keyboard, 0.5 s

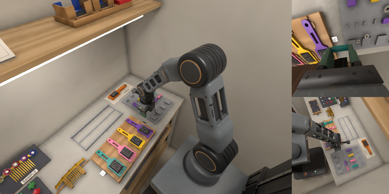R 5 665 505, 0 100 1, 60 -1 80, 42. Base. Camera 759, 0 73 68, 100 -1 0

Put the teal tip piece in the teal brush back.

> a38 s114 q1 x10
